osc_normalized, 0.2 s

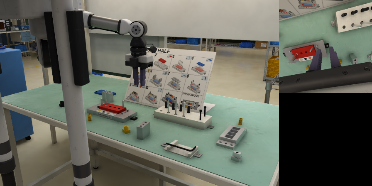R 601 -109 154, 0 0 -100, -19 -98 0, 22. Base. Camera -385 -573 452, 86 41 -30, 42 -91 -2

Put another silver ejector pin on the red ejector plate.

[0.022, -0.316, -0.037, 0.000, 0.000, 0.000, 0.61, 0.000, 0.000, 0.000]
